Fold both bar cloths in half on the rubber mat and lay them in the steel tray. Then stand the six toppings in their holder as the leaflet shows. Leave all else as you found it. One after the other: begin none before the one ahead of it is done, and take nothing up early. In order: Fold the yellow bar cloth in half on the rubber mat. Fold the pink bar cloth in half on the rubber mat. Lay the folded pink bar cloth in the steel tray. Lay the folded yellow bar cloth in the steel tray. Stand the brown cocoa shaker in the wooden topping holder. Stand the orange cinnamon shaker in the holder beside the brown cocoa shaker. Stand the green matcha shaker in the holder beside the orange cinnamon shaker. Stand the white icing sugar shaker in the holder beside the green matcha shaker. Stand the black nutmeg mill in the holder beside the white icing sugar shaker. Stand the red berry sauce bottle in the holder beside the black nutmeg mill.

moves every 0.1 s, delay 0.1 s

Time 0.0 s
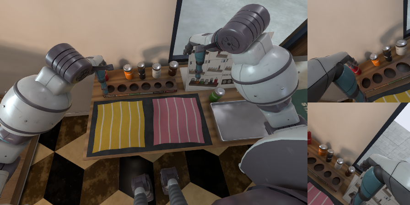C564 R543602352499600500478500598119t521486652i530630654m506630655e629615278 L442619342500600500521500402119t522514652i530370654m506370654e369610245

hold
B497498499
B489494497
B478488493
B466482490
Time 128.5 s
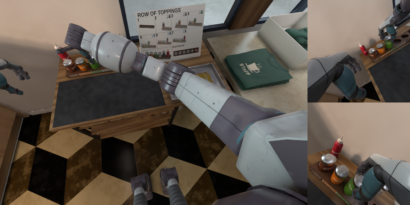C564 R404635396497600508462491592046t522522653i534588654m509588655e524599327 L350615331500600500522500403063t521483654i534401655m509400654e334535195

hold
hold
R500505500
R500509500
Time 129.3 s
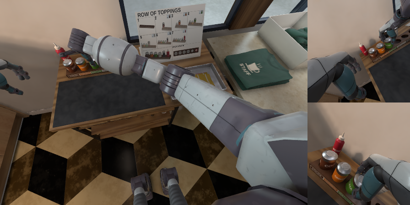C564 R404639396497600508462491592046t522522653i534588654m509588655e524600326 L350615331500600500522500403063t521483654i534401655m509400654e333535195

R501502500
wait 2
R501503500t501510499i499495499m500495499 Lt500501500i500499500
Rt500501500i500499500m500499500
Rt500499500i500501500m500501500
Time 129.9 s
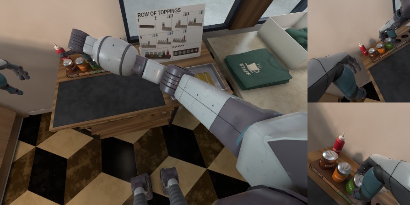C564 R404639396496600509462491592047t522522653i534589655m510589655e524601326 L350615331500600500522500403063t521484654i534400655m509400654e333535195

hold
Rt500499500i500501500m500501500
Ri500501500m500501500
Rt500495500i500505500m500505500
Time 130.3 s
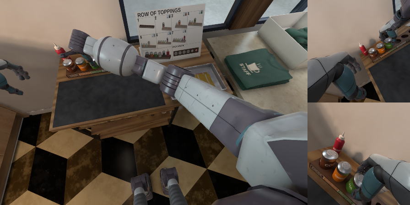C564 R404640396497600508462491592050t522520654i534591655m510590655e524601325 L350615331500600500522500403064t521484654i534400655m509400654e333535195

R500499500t499493500i499510500m500509500
Rt499496500i499508500
Rt499500500i500504500
Rt500502500
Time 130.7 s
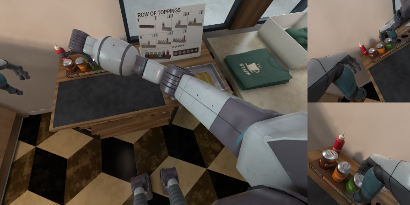C564 R404640396497600508462491592065t521514654i533600655m510599655e524601326 L350615331500600500522500403064t521484654i534400655m509400654e333535195

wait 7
R500493500 L504500504
R500481500 L511500513
R502464501 L521500524501500501500
R505451500e504482513 L530500535502500501500
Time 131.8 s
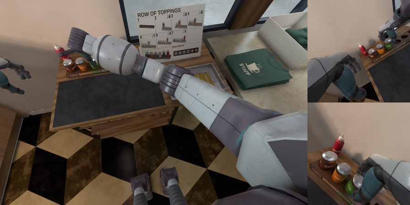C564 R404636396497600508462491592063t521516654i534600655m510599655e524600326 L352615333500600500522500403064t521484654i534400655m509400654e333536197

R517446499e514483516 L537500542502500501500e500520544
R535451496499501500500e529490514 L540499547502500501500
R553468493498502499500e543503509 L542500548503500501500
R564483492498503499500e553509504 L543500548
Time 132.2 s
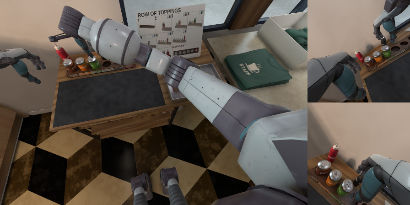C564 R411617395497600509462491592063t522516654i534600655m510600655e531595332 L365615349499600503522503403064t521484654i534400655m509400654e333544214

R568496491498503499500e558513499 L543501547503500501500
R569500491498502499500e560513496 L542499548503500501500
R569500490498502499500e560511493 L542500548503500501500
R569501490497503499500e560509491 L542500548503500501500
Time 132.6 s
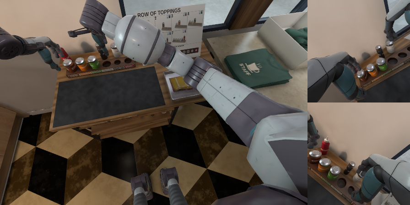C564 R437612391497600507465492593063t522516654i534600655m510600655e553599332 L382615369499600506522506403064t521484654i534400655m509400654e337553236

R569500490e560505489 L542499548503500501500
R570502490498503499500e560504486 L542500548503500501500
R570501490498503499500e560502484 L542500548503500501500
R569501490498503499500e560499481 L542500548503500501500
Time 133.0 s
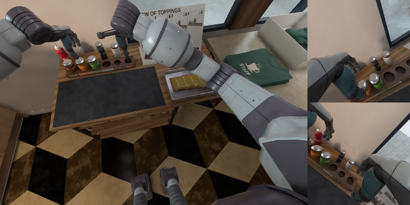C564 R464612387498600506468494595063t522516654i534600655m510600655e578602327 L399615388498600509522510403064t521484654i534400655m509400654e346560258

R569501490497502499500e561496479 L541500548503500501500
R569500491498502499500e561492476 L541499548504500501500
R570501490498503499500e561490473 L542502547
R570501490498503499500e561487471 L542505547503500501500
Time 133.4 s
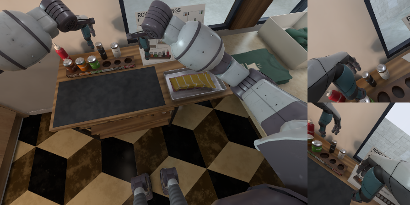C564 R492612383498600504471496596063t522516654i534600655m510600655e602601319 L416615408497599513522513403064t521484654i534400655m509400654e360565278

R569500490498502499500e561483468 L536514542503500501500
R569500490498502499500e560478465 L528530533
R567499490498502499500e558473464 L516537521502500500500
R564500491498503499500e555470463 L507535509502500500500
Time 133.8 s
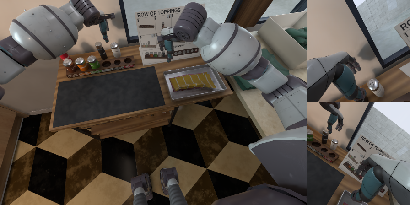C564 R520613379499600502474498597063t522516654i534600655m510600655e627595305 L431620425496599515522516404064t521484654i534400655m509400654e375569294

R554500492 L500524502
R541498494499502500500 L499510499
R526500496
R512500499
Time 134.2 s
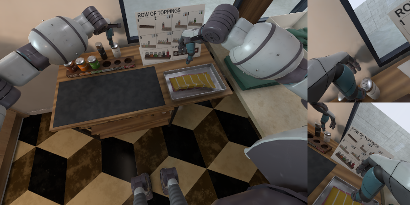C564 R542613376500600501477499597063t522516654i534600655m510600655e646583292 L433630428496599517522517404064t521484654i534400655m509400654e379573295

L499502501
hold
hold
hold
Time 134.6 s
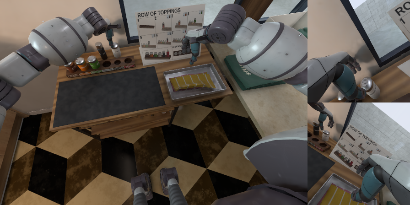C564 R545613376500600500478500597063t522516654i534600655m510600655e648581290 L433631428496598517522517404064t521484654i534400655m509400654e379574295

hold
L504506499
L507514500
L507523500
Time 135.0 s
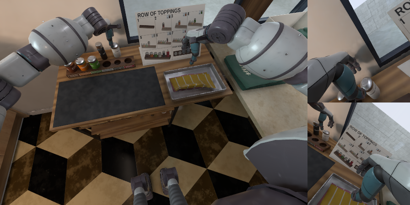C564 R545613376500600500478500598063t522516654i534600655m510600655e648581291 L433631428496598517522517404064t521484654i534400655m509400654e379574295

L502525501
L500524500
L500520499
L501511500
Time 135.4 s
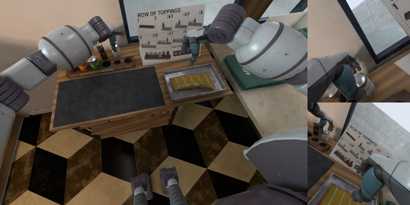C564 R545613376500600500478500598063t522516654i534600655m510600655e648581290 L435641428496599517522517404064t521484654i534400655m509400654e382579295

hold
L500500500
hold
hold
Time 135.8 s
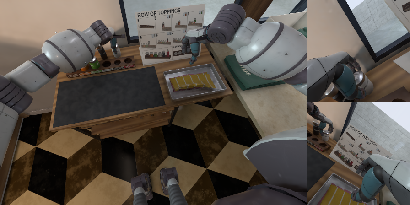C564 R545613376500600500478500598063t522516654i534600655m510600655e648581290 L435644428496598517522517404064t521484654i534400655m509400654e383580295

Lt500496500i500504500m500504500
Lt500495500i500505500m500505500
Lt500495500i500505500m500505500
Lt500495500i500505500m500505500
Li500506500m500505500
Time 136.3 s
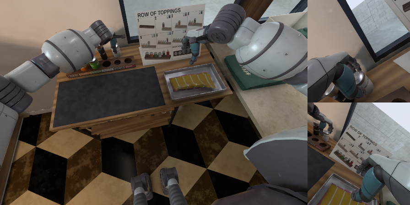C564 R545613376500600500478500598063t522516654i534600655m510600655e648581290 L435644428496598517522517404055t521480654i534404655m509405654e383580294

Lt500496500i500502500m500505500
Lt500498499i499502499m500501499
Lt501490498i499504499m499503499
Lt501484497i499508499m499506498
Lt501482497i499509499m500508498
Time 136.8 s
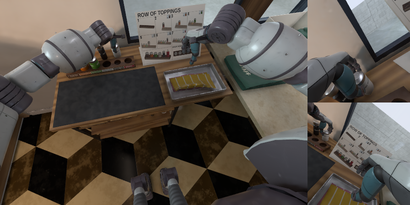C564 R545613376500600500478500598063t522516654i534600655m510600655e648581290 L435644428496599517522517404048t522477653i534408654m509408654e383580294

Lt501482497i499510499m500509498
hold
Li499510498
hold
hold
